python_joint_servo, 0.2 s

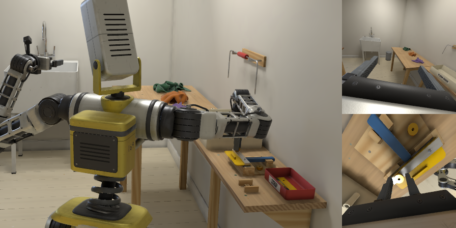R joints 78 44 -71 69 -102 97 117, 546 -326 893, 0 0 -100, -100 8 0, 35. L joints 0 57 61 136 -116 75 15, 372 442 1212, 99 10 -7, 10 -99 -6, 110. Torso joints 358. Base. Camera -1228 -519 1495, 93 25 -26, 27 -96 4
right.servo_j([1.363, 0.771, -1.236, 1.197, -1.782, 1.687, 2.036])
right.gripper.move(0.035)
left.servo_j([-0.006, 1.002, 1.061, 2.371, -2.033, 1.316, 0.267])
left.gripper.move(0.110)
torso.move(0.358)
base.move(0.000, 0.000, 0.000)

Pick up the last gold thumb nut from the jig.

right.servo_j([1.395, 0.778, -1.250, 1.200, -1.761, 1.702, 1.566])
